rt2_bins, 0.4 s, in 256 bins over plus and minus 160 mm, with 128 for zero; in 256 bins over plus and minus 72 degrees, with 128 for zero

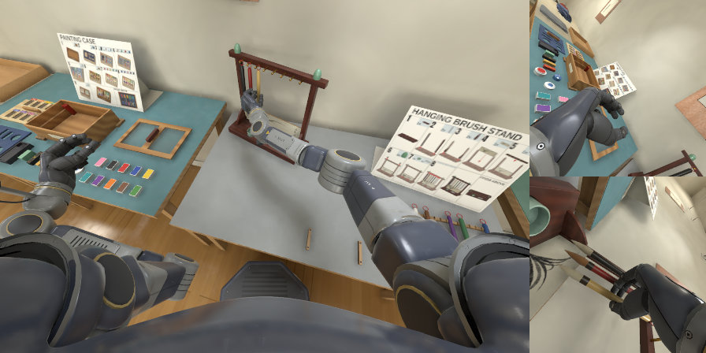R 801 31 222, 92 -39 -2, 39 92 3, 11, tips 14 34 125, 24 59 125, 6 60 125, -10 42 58, -22 41 53. L 439 483 320, 89 -46 -3, -46 -89 -1, 22, tips 15 -28 125, 24 -65 125, 6 -65 126, -10 -40 66, -22 -39 60. Base. Head 0 57. Camera 103 1 675, 54 0 -84, 0 -100 0

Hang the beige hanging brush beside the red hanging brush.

0 128 128 131 128 128 128 255 128 128 128 128 128 128 128 128 128 128 128 128 128 128 128 128 128 128 128 128 128 196 128 128 128 128 128 128 128 128 128 128 128 128 128 128 128 128 128 128 128 128
